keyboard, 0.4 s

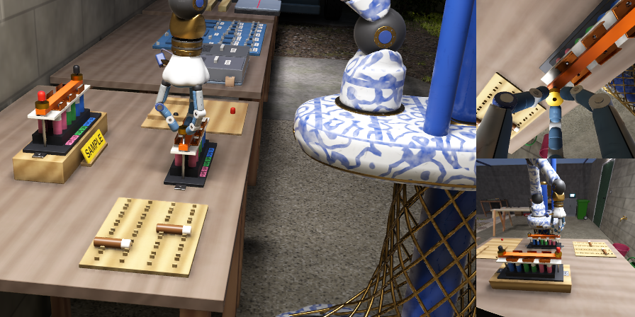R -86 430 1182, -1 100 0, 99 1 17, 20, tips 0 -19 146, 14 8 146, -16 9 146. Base. Camera 557, 2 39 92, 100 -5 0

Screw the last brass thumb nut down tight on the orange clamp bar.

> f4 s1 x15 thumb 0 1 -1
